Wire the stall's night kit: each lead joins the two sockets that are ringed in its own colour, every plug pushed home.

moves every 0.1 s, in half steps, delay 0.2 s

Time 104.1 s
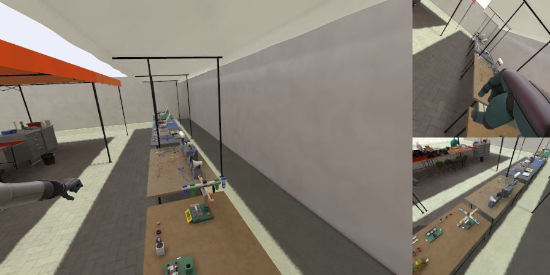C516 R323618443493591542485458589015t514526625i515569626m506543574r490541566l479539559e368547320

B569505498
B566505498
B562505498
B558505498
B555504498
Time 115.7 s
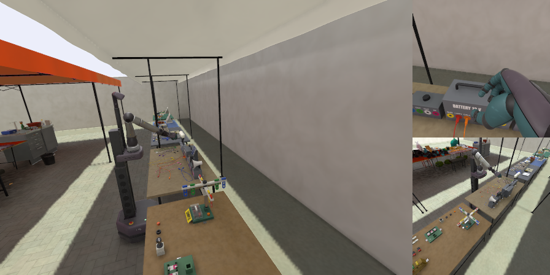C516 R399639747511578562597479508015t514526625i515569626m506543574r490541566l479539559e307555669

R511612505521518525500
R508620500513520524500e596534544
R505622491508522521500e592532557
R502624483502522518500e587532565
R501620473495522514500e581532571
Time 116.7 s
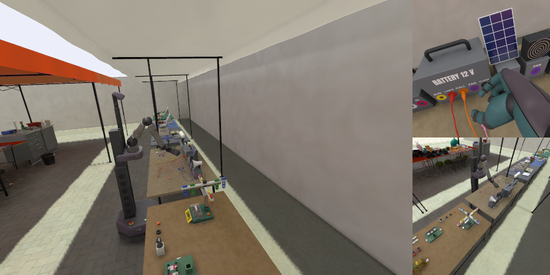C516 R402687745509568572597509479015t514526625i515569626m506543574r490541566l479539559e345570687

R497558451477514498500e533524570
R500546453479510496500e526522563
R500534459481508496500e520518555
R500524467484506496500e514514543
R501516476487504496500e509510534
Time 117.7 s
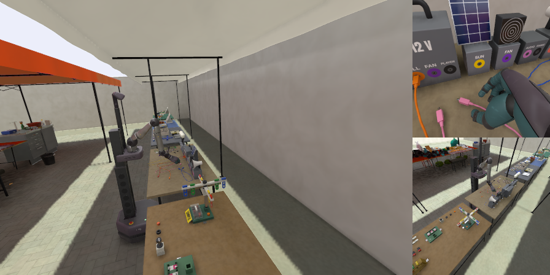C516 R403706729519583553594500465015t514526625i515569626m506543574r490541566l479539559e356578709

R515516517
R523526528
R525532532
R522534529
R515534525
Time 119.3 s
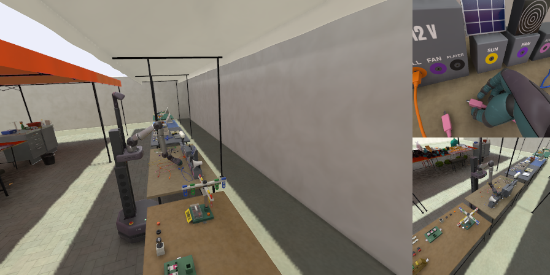C516 R409716736519583553594500465008t516530625i516563626m506543574r490541566l479539559e362588714

Rt499506500i501493500
Rt499506499i501492499
Rt500511496i502488495m500500499r500500499l500500499
Rt501521492i504478490m500500497r500500497l500500497
Rt502530487i506471485
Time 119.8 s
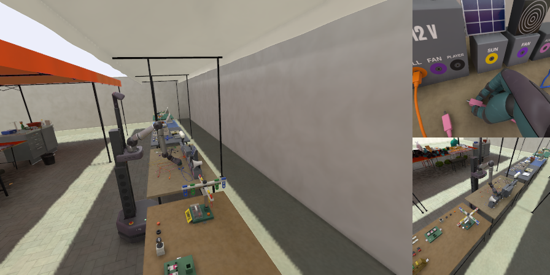C516 R409716736520583553594500465002t516533625i516557627m506543574r490541566l479539559e362588715

Ri505473486m500500497r500500497
Rt502530487i506472486m500500497r500500497l501501498
R497492497t502529487m500500497r500500497l501501498
R497478494m500500497r500500497l501501498
R495458490t502526489i505475488m500500497r500500497l500500498
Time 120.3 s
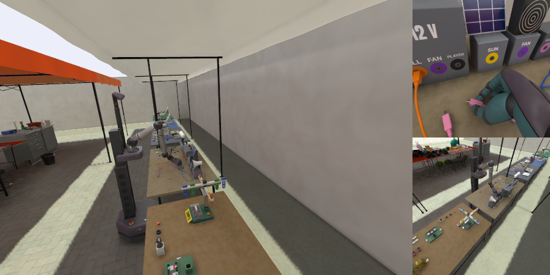C516 R409716737519583553594500465000t516534624i516555626m506544570r490540562l479540556e362588715

R495436485t501517494i503482493m500500497l500500498
R499426469500504500500t500513496i502486495m500500497r500501497l500500498
R508426442500512500500m500500497l500501498
R519444413500520500500
R529466393500528500500t501514495m500501498r499501499
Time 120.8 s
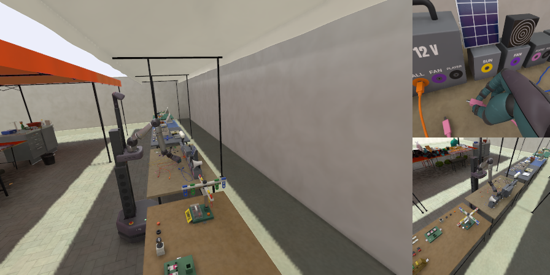C516 R409706733520583552593500464001t516534624i516556626m506544565r490541558l479541552e357580712

R535486382500532500500
R537496379500534500500
R539500377500534500500r500501499e505510472
R537500379500534500500e506512476
R537500379499534499500e508514477
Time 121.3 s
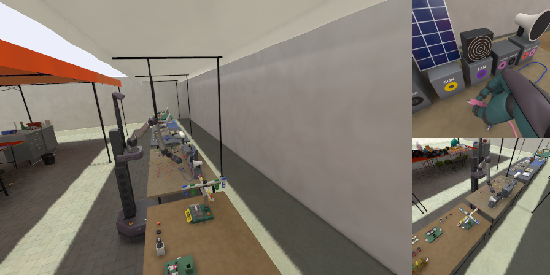C516 R416700710531583547584500445001t515534624i516556626m506545563r490542557l478541551e353574703

R537500379499536499500
R539500380499534499500
R539500380500534500500
R539500380500534500500
R537498379500536500500
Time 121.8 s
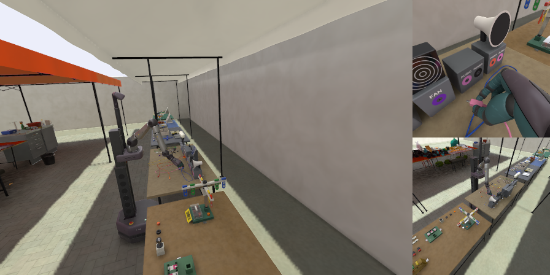C516 R425700684541583538568500426001t515534624i516556626m506545563r490543556l478541551e354577697

R539500380499536501500
R539500380500534500500
R539502386499534499500t502517495i503483493
R541502393499532499500t503520493i504480491
R544510415499526499500t502517494i503483493
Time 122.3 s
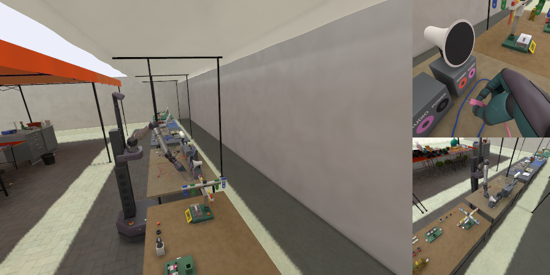C516 R435701658549583526547501412001t515534624i516556626m506545563r490543556l478541551e357583692

R551518443500518500500t503520493i504481492
R547524473500512500500t503523491i504478490
R541522495t502520493i501480491
R527516503497502500500t504513496i495485494r500501499l500501499
R514508505t506513496i499485494
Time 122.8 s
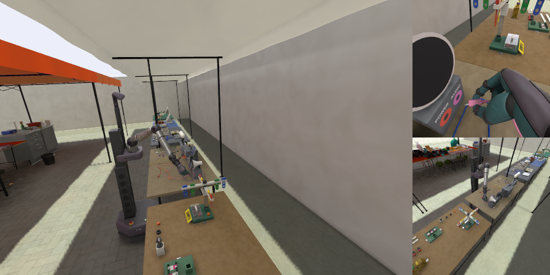C516 R445704643553583519532501405000t514536624i522555626m506545563r490543556l478541551e362593692

Rt506514496i502486495
R499498501
hold
Rt500514495
hold
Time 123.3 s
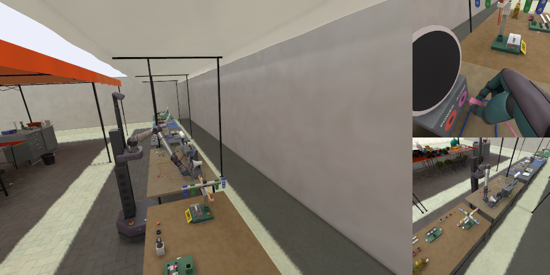C516 R448706644553583517532500405001t518535625i517557626m506545563r490543555l478542550e365597695

R501498501500496500500
R503498503500492500500
R506498503
R507498504
R509498505501498499500
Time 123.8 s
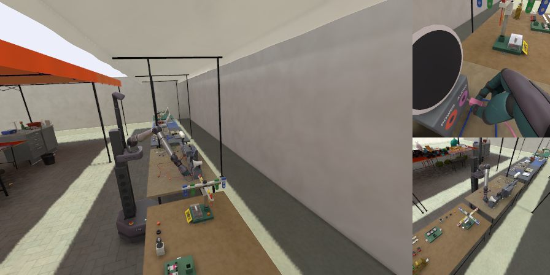C516 R448706644552583519534500406001t518535624i517557626m506545563r490543555l478542550e365597694

R507498504
R507498504
R507496504
R509496505t502515495i502483493
R510496507t502517494i502480492
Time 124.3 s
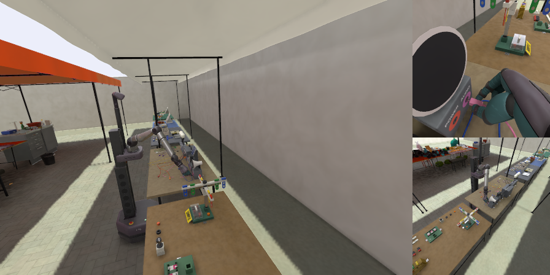C516 R450706645552583520535500407001t517535624i517557626m506545563r490543555l478542550e364597692

Rt504520493i503478491
Rt505523491i505476489
Rt506525490i506473487
Rt506528488i506471485
hold
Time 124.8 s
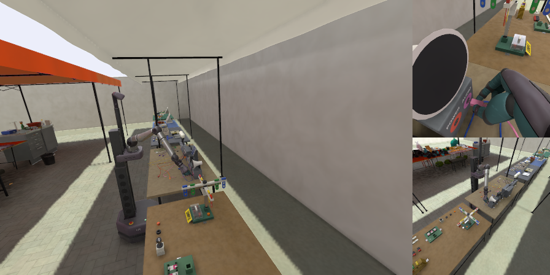C516 R451706644552583520535500406000t515535624i516556626m506545563r490543555l478542550e365598693

hold
R509498511t506530486i506470484
R513496515i507469484
R516500518
R519502518t507529487
R519504518
R519498518
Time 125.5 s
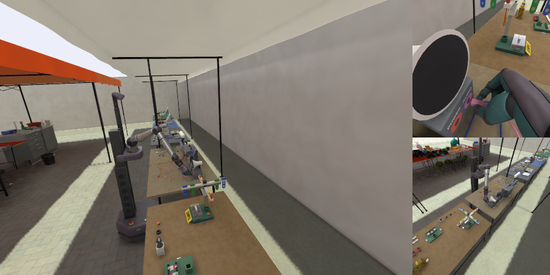C516 R451706645552583519535500406000t515536624i516557626m506545563r490543555l478542550e365598694

R519496518
hold
hold
R503500506
R494500497
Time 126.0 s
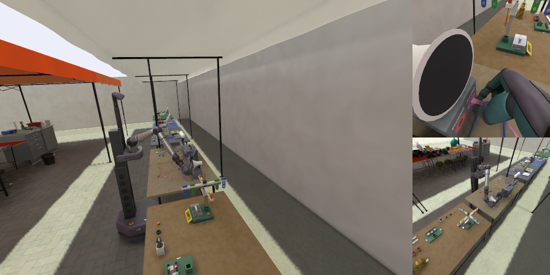C516 R452706645552583519535500406000t516536624i516557626m506545563r490543555l478542550e366599695

R494500497
R496498499
hold
hold
Rt501515495i503483493
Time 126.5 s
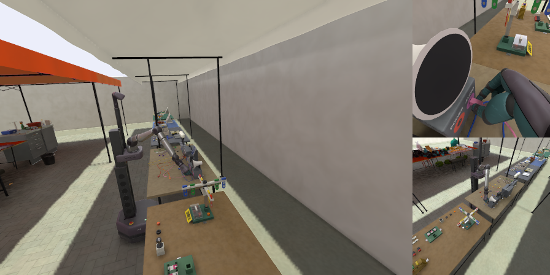C516 R452706645552583520535500406000t518536624i516556626m506545563r490543555l478542550e365598694

Rt499500500i500499500
Rt500498500i500502500
Rt500496500i499504500
Rt500491500i499511499m500500502r500499502l500499501
Rt498490500i499512499m500500504r500498506l501498505
Rt498495500i500508499m500499504r500499504l500498503
Ri500502500m500499507r500497504l501498505
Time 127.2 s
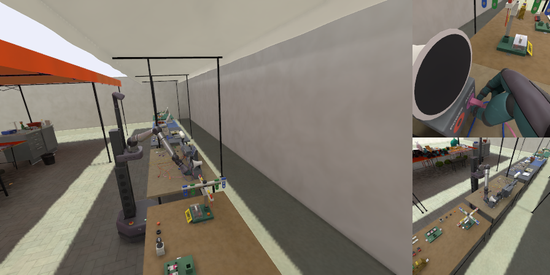C516 R452706645552583520536500407008t518530624i515561626m506545563r490543556l478542551e365598693

Rt499501500i500499500m500500504r500499505l500500503
Rm500501504l500500503
R493492499m500500502l500500502
R484478496i500499500m500500502r500500502l500500502
R472464495500504500500m500500502
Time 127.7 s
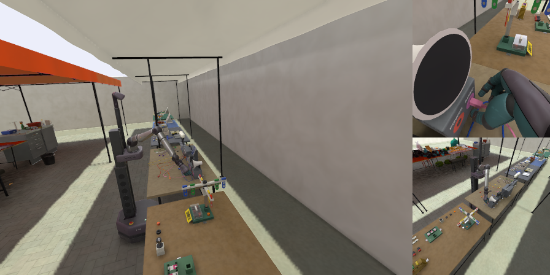C516 R452706645552583520536500407016t516525624i515569625m506544571r490540564l478540557e365598693

R456452497500510500500m500500502l500500501
R445456503500520500500
R441470513500532500500
R440486520499542501500l501499501
R443496523499548501500
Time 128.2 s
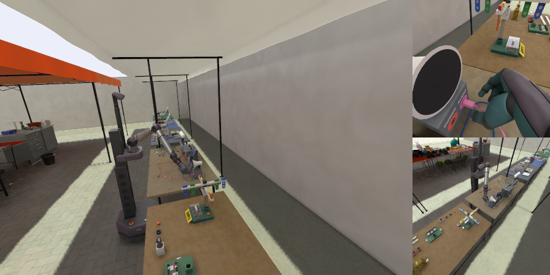C516 R446699644553583517531500405016t515525624i515568625m507544574r490540566l478540559e362591696

R444498524500548500500
R446498523500548500500
R447498524499550499500
R448498526499550499500e482608653
R450498527499550499500e474606630
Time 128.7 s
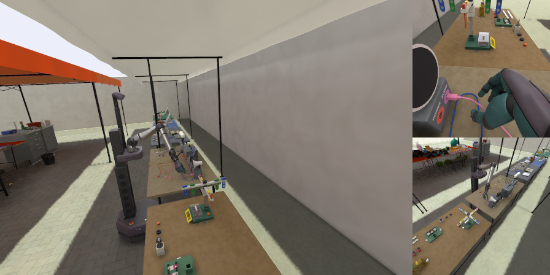C516 R433698648555583500499501400016t515525624i515568625m507544574r490540566l479539560e364597728

R447498524499548499500e469600606
R447500524499548501500
R448500523500548500500
R448500523500548500500
R448502523500548500500
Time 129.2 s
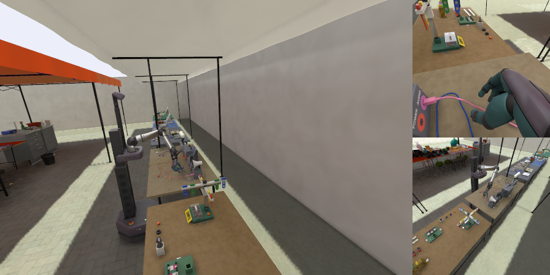C516 R422698653552583480464500407016t515525624i515568625m507544574r490540566l479539560e359618755

R448502523500548500500
R450502521500548500500
R448502520500548500500
R450502521501548501500
R450500521501548501500
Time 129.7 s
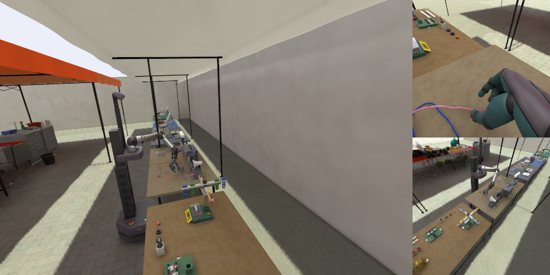C516 R411699657542583463433501425016t515525624i515568625m507544574r490540566l479539560e354630764

R451500520501548501500
R451502520500548500500
R451504517500548500500
R457512514500544500500
R463528507501536501500
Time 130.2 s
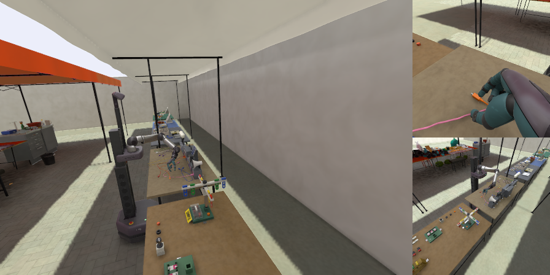C516 R400699661527583451412501453016t515525624i515568625m507544574r490540566l479539560e353633765

R475540501501526501500
R487546493
R494538492500506500500
R498522493
hold
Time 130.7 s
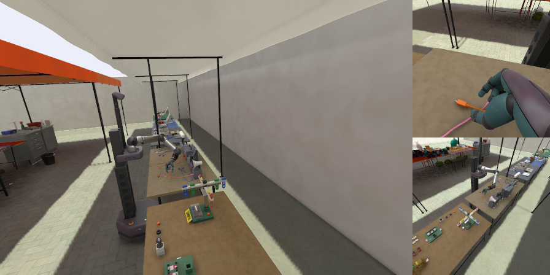C516 R392705663513583446403500476016t515525624i515568625m507544574r490540566l479539560e355637761

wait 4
R500500497
hold
hold
hold
R498506487
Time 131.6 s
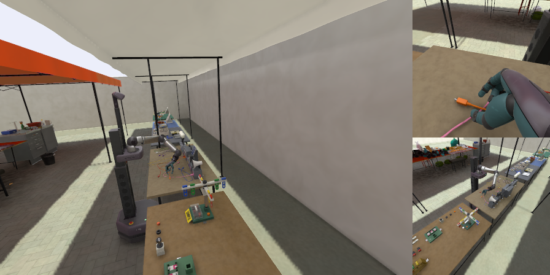C516 R393708662513583446403500477016t515525624i515568625m507544574r490540566l479539560e356638760

R499512475
R499520460e515522473
R501526455
R500530459
R500530467
R501528479500500500500
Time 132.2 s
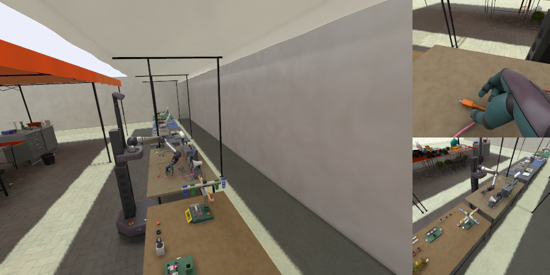C516 R393711657513583446403500477016t515525624i515568625m507544574r490540566l479539560e358641756

R500522486
hold
hold
R499502499t499500500
hold
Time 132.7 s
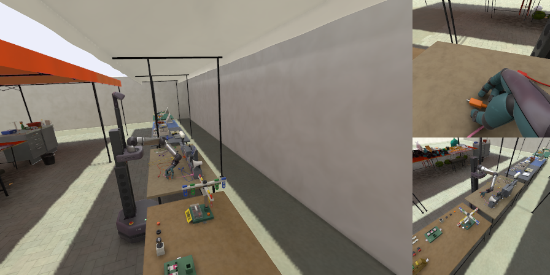C516 R393716652513583445403500477015t516526624i515568625m507544574r490540566l479539560e360644752

Ri500499500
hold
Rt499505500i500495500
hold
Rt499505500i500494500
Rt499505500i500494500
Rt499505500i500494500
Rt499505500i501494500
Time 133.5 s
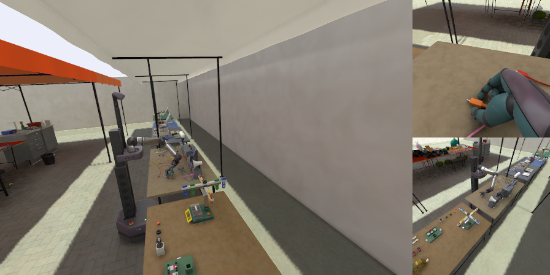C516 R393716652513583445403500477009t516530625i515563626m507544574r490540566l479539560e360644752

Rt499505500i501493500
Rt499506500i501493500
Rt499507497i501492497l500500499
Rt500518493i503483492m500500498r500500498l500500498
Rt502527487i505474486m500500497r500500497l501500497
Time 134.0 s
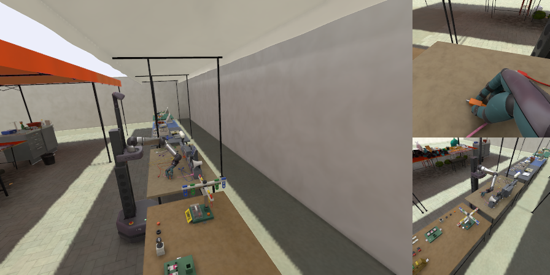C516 R393716652513583445403500477002t516534626i516557627m507544574r490540566l479539560e360644752

Rt502529487i505473486m500500497
Rm500500497r500500497l501500497
Rm500500497r500500497
R497492500m500500497l500500498
R497478503m500500497r500500497l500500498
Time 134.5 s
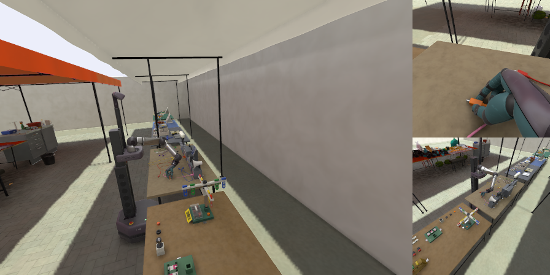C516 R393716652513583446403500477000t517535624i517556625m507544570r490540562l479539556e360645752

R497452509t502524490i504476488m500500497l500500498
R499428513500498500500t501516494i503483493m500500497r500501497l500501498
R506422514500488500500t501513496i502487495m500500497l500501498
R517432508500474500500m500500497
R528454505500462500500m500501498r499501499l500501499e478476537
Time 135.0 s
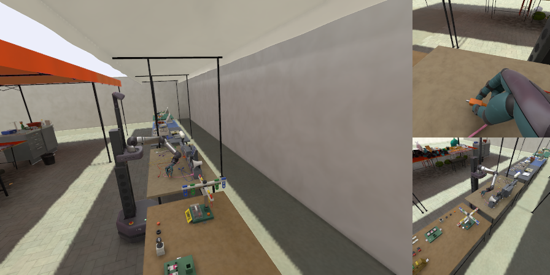C516 R393708654513583446403500476000t516535624i518557626m507544565r491540558l479540553e360640754

R535476500500456500500e481490529
R538492497500452500500
R541498495500452500500r500501499l500501499
R539500493500452500500
R541500495500452500500t502514496r500502499
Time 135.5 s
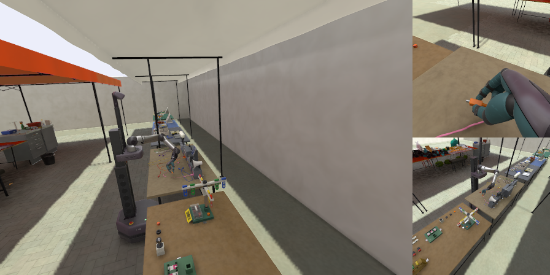C516 R401701655528583452414500450001t516535624i517557626m507545563r490541557l478541551e356635761

R539498496500452500500
R541500495499450499500
R539500493499450499500
R541500492500452497500
R541498495501452499500t502517494i502484494
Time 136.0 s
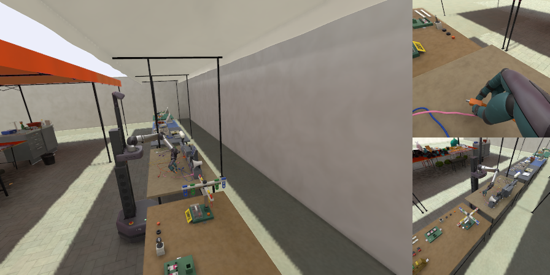C516 R410701654543583465437500422001t516535625i517557626m507545563r490543556l478542551e355631763

R542498493501452499500t502514495i501487495
R541500492500452500500t503517494i502484494
R541500492500452500500t502513496i502487495
R541500492500452500500t502516495i503484494
R544498492500452500500t501515495i502485494
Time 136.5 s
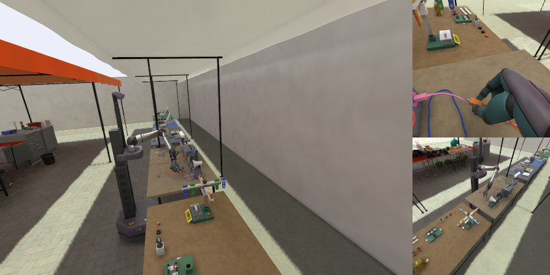C516 R420701654553583483468500405001t517535624i516557626m507545563r490543556l478542551e358618756

R545498493501452499500t501517494i503482493
R545498493501450499500t501515495i503484494
R547498494501452499500t501517494i503482493
R548498496500454497500t502520492i504480491
R552504500500460497500t502523491i504477490
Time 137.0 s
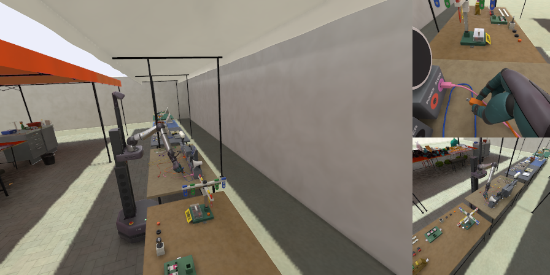C516 R429702653555583502503500400001t517535624i516557626m507545563r490543556l478542551e364597732

R555514503500468497500t502525489i505475488
R554522507501480499500t502528488i505472486
R544524509
R530518509500496500500t501520492i503479491
R514510505t501512496i502487495
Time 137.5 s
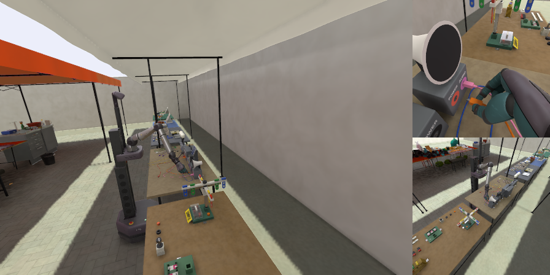C516 R441704654554583515527500404000t517536624i516557626m507545563r490543556l478542551e365592709

Ri500486495
Rt503512496i497485494
Ri500486495
hold
hold
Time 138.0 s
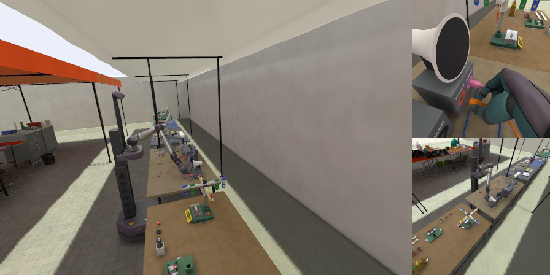C516 R444706655554583516528500404001t517535624i517557626m507545563r490543556l478542551e366595709

hold
R497498500
R496498502
hold
hold
hold
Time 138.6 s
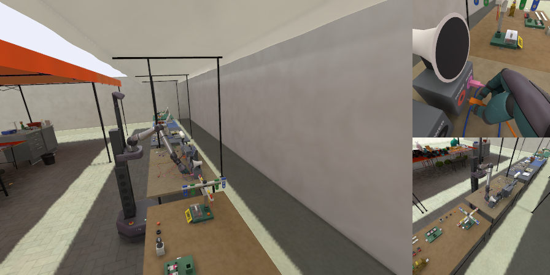C516 R444706655554583516528500404001t518535624i516557626m507545563r490543556l478542551e366595709

R503498500500496500500
R508498500500494500500
R513498501500494500500
R511498502
R510498504
R509498503
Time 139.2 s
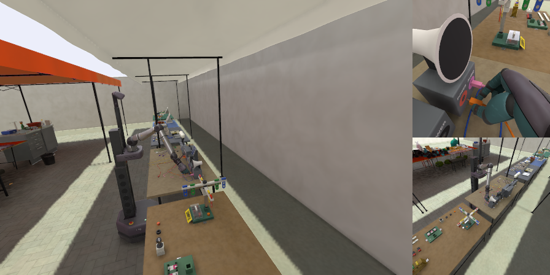C516 R445706655553583517531500405001t518535624i516557626m507545563r490543556l478542551e366595707

R507498504
R507498504
R509496505
R510496507t501515495i503483493
Rt501518494i503480492
